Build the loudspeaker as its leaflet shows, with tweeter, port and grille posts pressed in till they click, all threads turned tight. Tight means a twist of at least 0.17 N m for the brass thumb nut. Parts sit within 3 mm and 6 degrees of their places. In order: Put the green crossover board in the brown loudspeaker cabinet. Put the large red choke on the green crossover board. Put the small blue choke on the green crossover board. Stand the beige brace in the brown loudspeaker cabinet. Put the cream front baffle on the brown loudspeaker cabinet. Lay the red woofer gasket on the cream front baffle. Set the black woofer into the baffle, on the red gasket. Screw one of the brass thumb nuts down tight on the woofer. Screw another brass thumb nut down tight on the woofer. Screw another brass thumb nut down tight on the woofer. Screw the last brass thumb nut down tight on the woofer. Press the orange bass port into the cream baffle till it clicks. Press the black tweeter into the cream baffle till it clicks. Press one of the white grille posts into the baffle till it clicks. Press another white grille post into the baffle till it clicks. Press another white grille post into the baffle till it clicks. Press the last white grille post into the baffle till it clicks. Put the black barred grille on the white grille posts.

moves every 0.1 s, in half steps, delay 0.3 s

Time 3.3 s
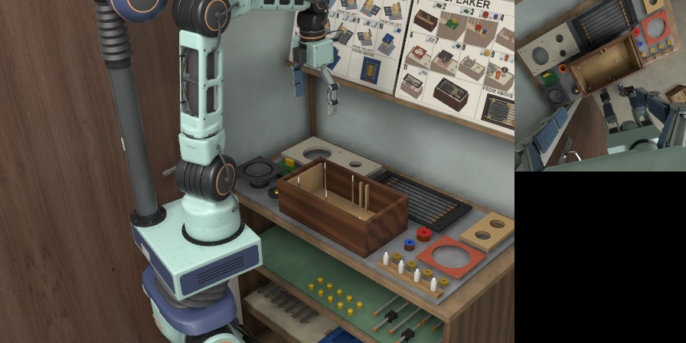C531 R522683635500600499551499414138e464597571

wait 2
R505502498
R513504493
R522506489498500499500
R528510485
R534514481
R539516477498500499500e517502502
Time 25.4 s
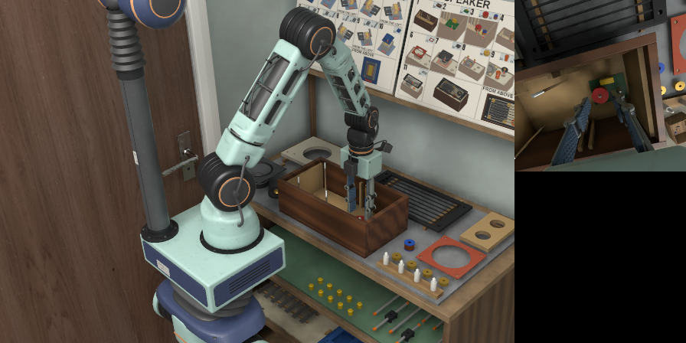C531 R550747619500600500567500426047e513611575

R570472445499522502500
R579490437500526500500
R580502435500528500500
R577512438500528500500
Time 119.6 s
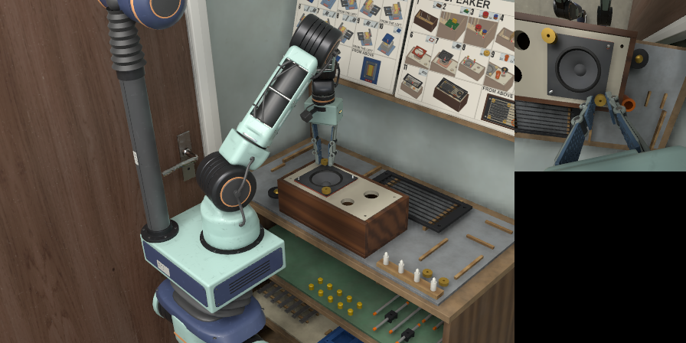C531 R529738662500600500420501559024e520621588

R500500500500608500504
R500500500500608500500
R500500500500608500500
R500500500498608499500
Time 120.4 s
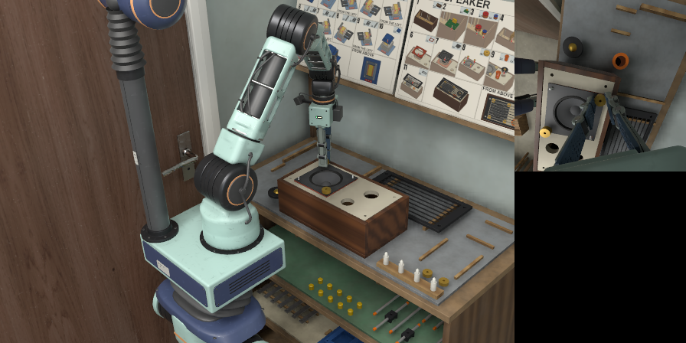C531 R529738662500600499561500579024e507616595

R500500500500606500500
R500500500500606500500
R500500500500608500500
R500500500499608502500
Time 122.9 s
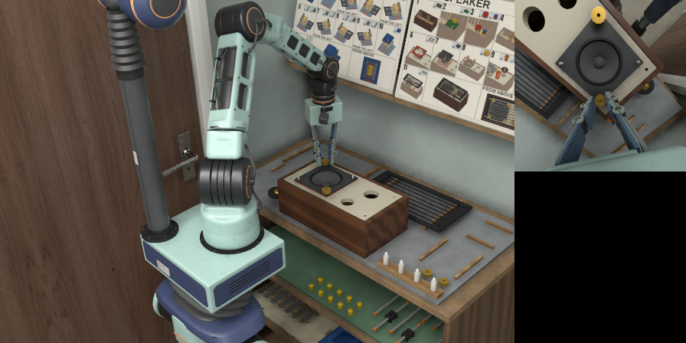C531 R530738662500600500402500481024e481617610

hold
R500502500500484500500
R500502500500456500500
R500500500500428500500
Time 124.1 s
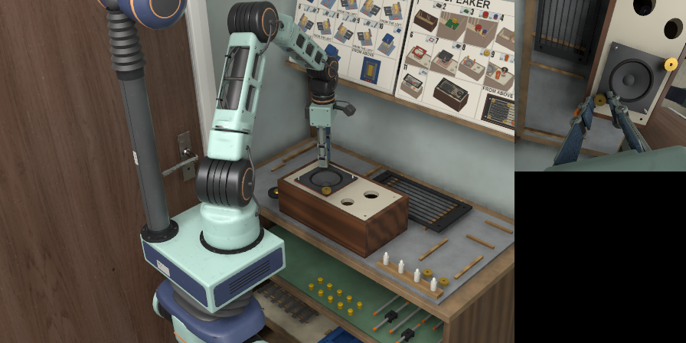C531 R530738662501600499490499400031e490615605

R500500500499390502500
R500500500499394502500
R500500500500394500500
R500500500500392500500
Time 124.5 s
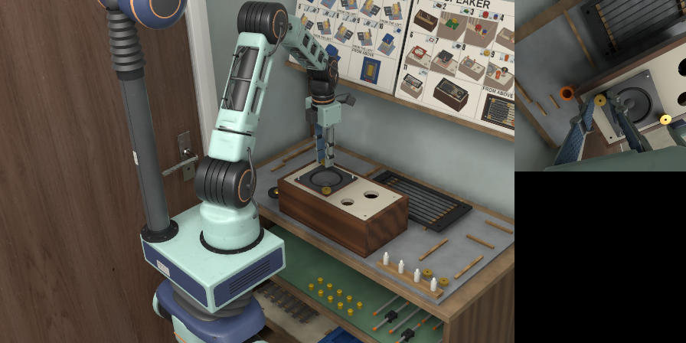C531 R530738662500600499573499431031e495615601

R500500500500394500500
R500500500500394500500
R500500500502390501500
R500500500499394502500
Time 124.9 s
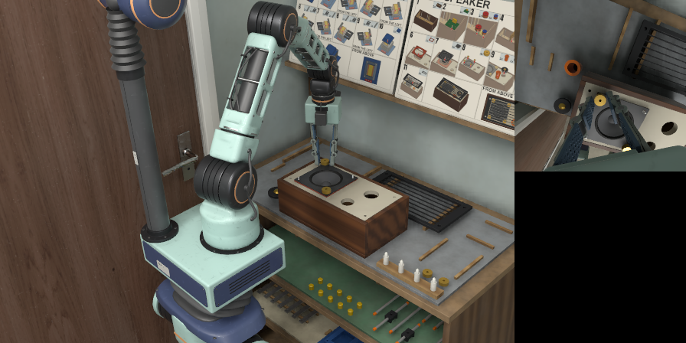C531 R530738662501600499600499494031e501615598

R500500500500392500500
R499500502500394500500
R498500499500392500500
R500500500500392500500
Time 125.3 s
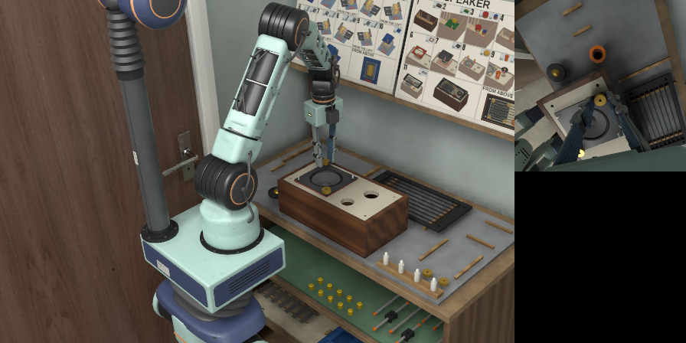C531 R529738662501600499573500568031e507616595

R500500500500392500500
R500502500500394500500
R500502500500394500500
R500500500499394502500
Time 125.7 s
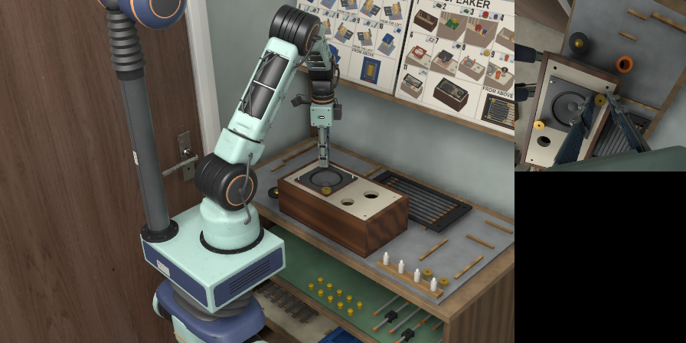C531 R529738662501600499501501600031e513618592

R500500500499392502500
R502500501502402501500
R501500498502414501500
R500500500500456500488
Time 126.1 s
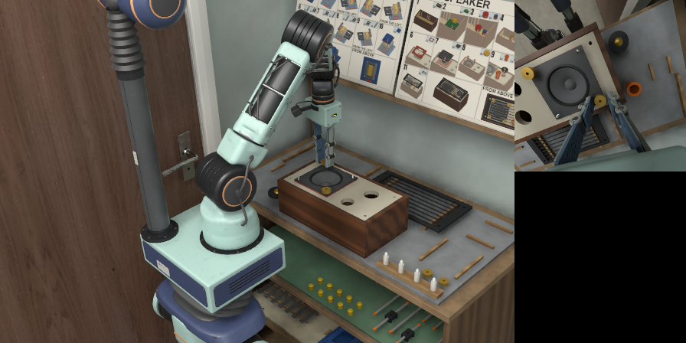C531 R529738663500600499429501571031e519621589

R499500502500516500500
R499500502500566500500
R498500499500594500500
R498500499500606500500
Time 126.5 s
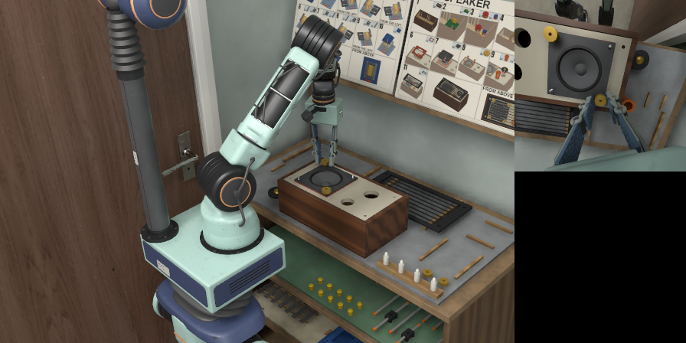C531 R529738663500600499411501546024e522622588

R498500499500606500495
R498500499500606500500
R500500500498608499500
R500498500498606499500
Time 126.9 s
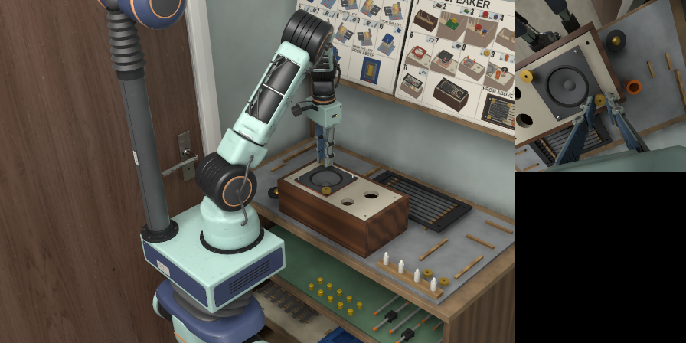C531 R529738662500600500476500597023e516619590

R500498500500608500500
R500498500500608500500
R500498500500608500500
R500498500500608500500
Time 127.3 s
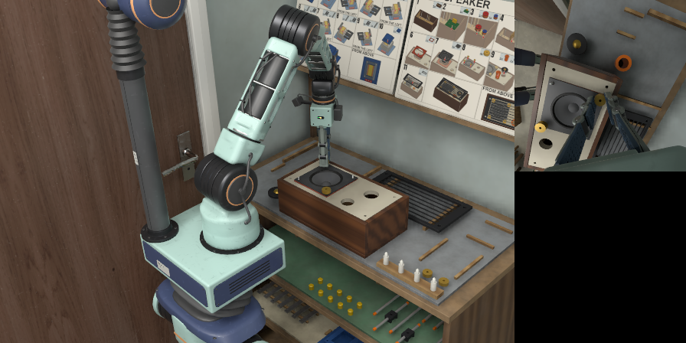C531 R529738662500600500544500590023e509617594

R500498500500608500500
R500498500500608500500
R500498500500606500500
R500498500499608502500
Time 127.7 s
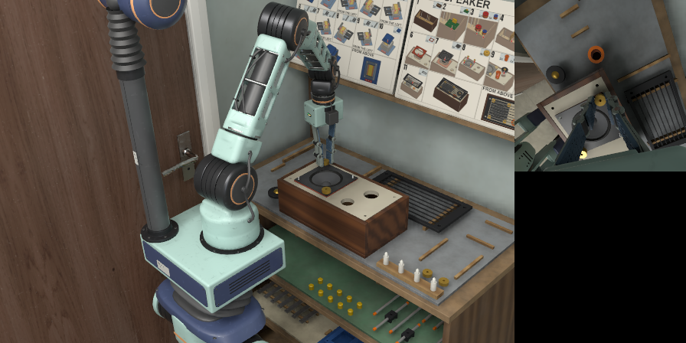C531 R529738662500600500595500530023e503615597

R500498500499608502500
R500498500500606500500
R500498500500606500500
R500498500500608500500
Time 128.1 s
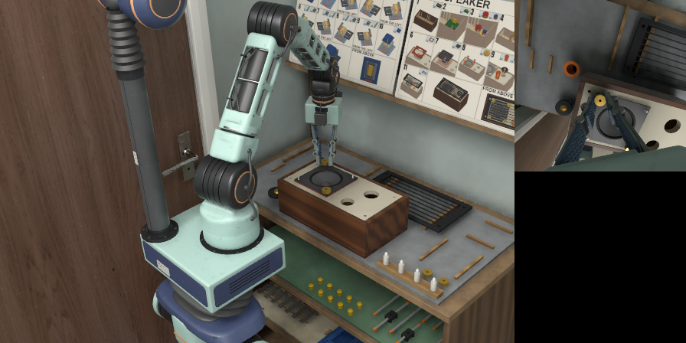C531 R530738662500600500583500444023e498615600

R500498500500608500500
R500498500498608499500
R500498500498608499500
R500498500500606500500
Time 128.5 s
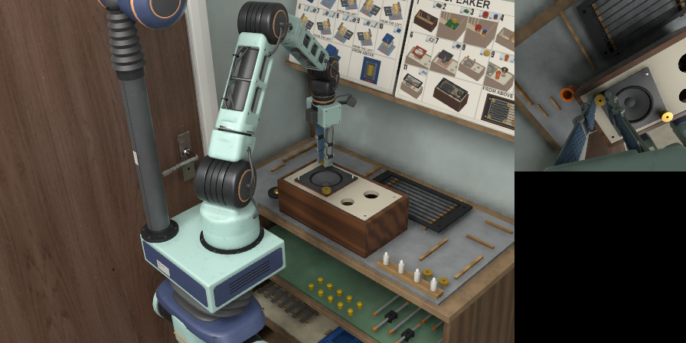C531 R530738662500600500527500404023e493615603

R500498500500606500500
R500498500500608500500
R500498500500610500500
R500498500498600499500e467508520
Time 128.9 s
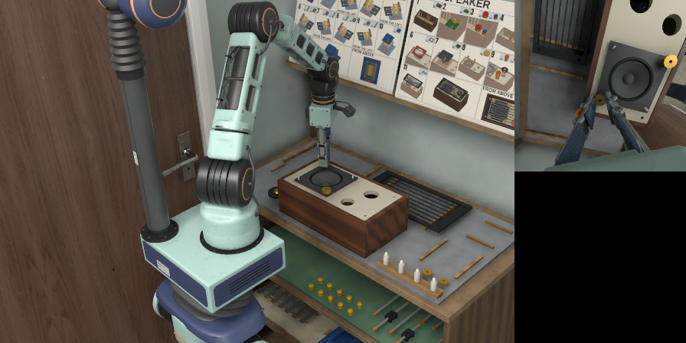C531 R530738662500600500441500419023e487615606

R500498500498584499500
R500498500500558500500
R500498500500526500500
hold
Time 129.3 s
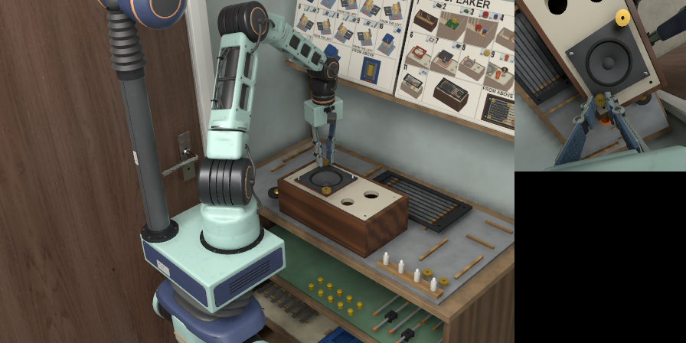C531 R530738662500600499405500470023e481617610

hold
R500498500500500500500
hold
R500498500500500500510
R500498500500500500508
hold
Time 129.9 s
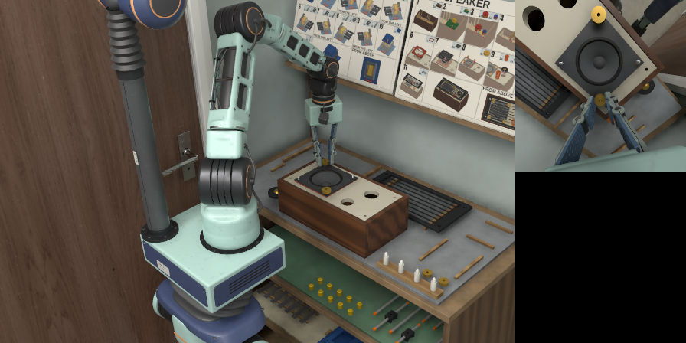C531 R530738662500600499402500481023e480617610

hold
R498500499500484500500
R498500499500456500500
R501500498500426500500
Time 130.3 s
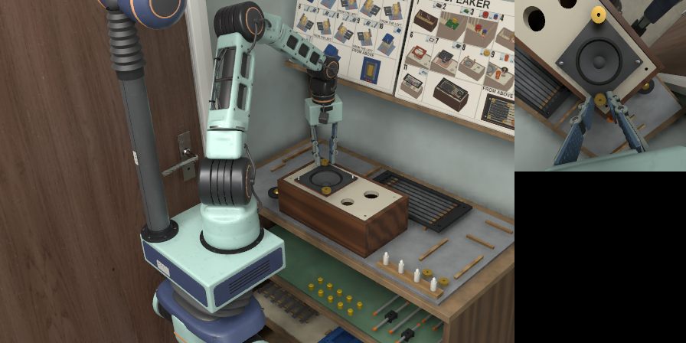C531 R530737662500600500402500480031e480617610

R500500500500404500500
R502500501500392500500
R500500500500390500500
R500500500500390500500
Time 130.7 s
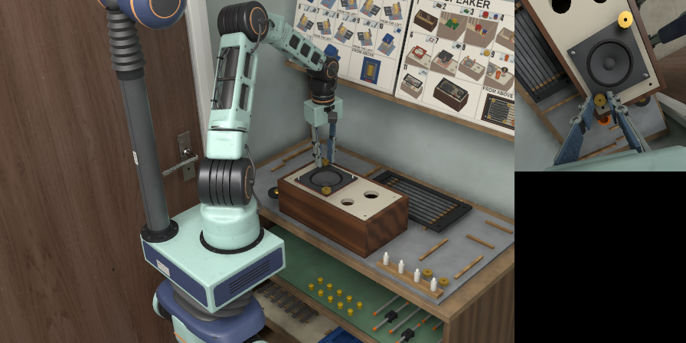C531 R529737662500600499430500429031e484616608

R500500500500390500500
R500500500500388500500
R500500500500388500500
R500500500500390500500
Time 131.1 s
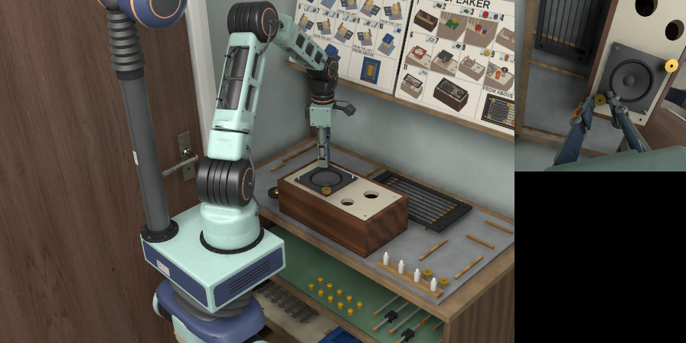C531 R530738662501600499494499400031e490615605

R500500500500392500500
R500500500499390502500
R500500500499390502500
R500500500500388500500
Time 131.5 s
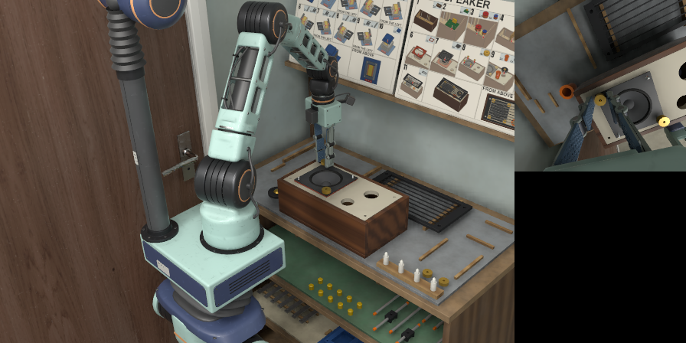C531 R529738662501600500576499435031e495615601

R500500500500390500500
R500500500500390500500
R500500500500390500500
R500500500500390500500
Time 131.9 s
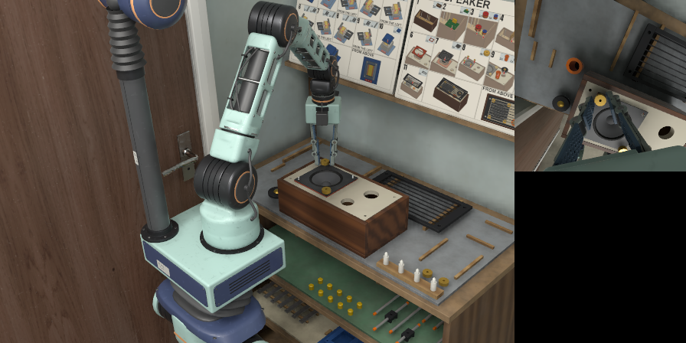C531 R529738662501600499600499502031e501615598

R500500500499390502500
R500500500499390502500
R500500500502390501500
R500500500502390501500
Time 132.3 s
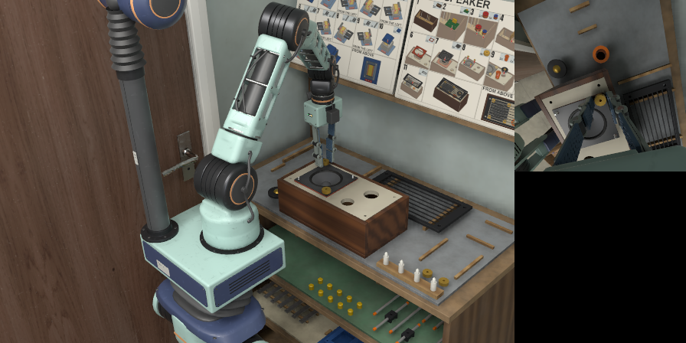C531 R529738662500600499558501581031e507616595

R500500500500390500500
R500502500500388500500
R500500500500388500500
R501500498500398500500
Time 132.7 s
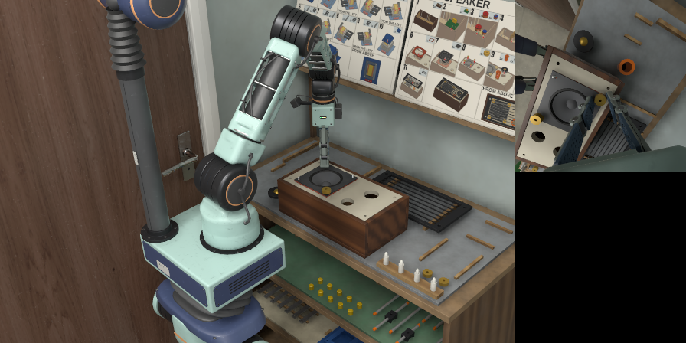C531 R529738662500600499490501599031e513618592

R500500500500414500500
R498500499500458500488
R500500500500518500500
R500500500500566500500
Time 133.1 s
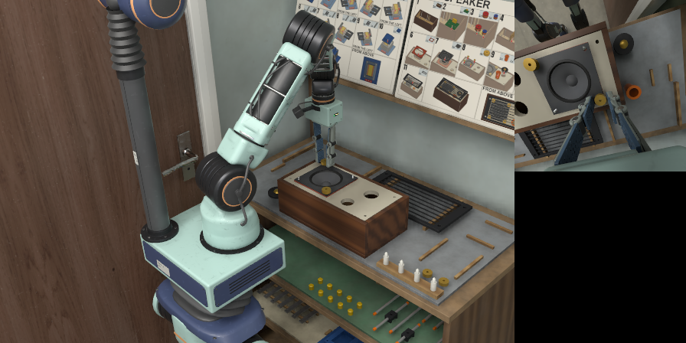C531 R529738662501600499422501562031e519621589

R499500502500596500500
R500500500500608500500
R500500500500610500500
R500500500500610500500
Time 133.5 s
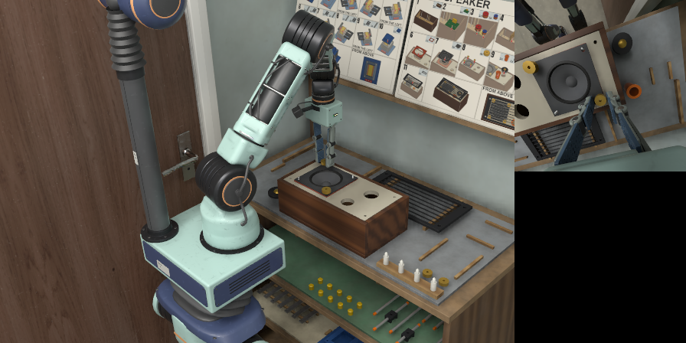C531 R529738662500600499464501593025e516619590

R500500500500610500500
R500500500500610500500
R500500500498610499495
R500500500498608499500
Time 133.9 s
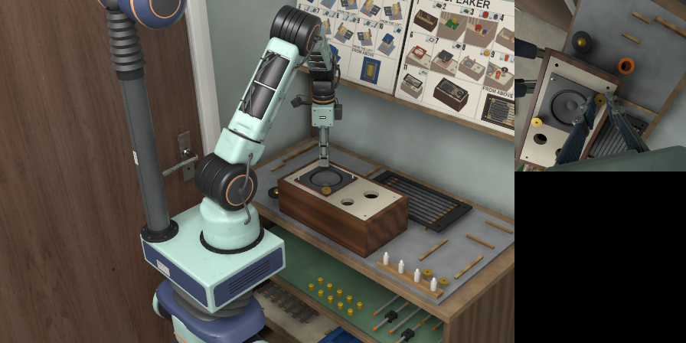C531 R529738662500600500544500590023e510617593

R500500500500608500500
R500500500500612500500
R500500500500610500500
R500500500500612500500
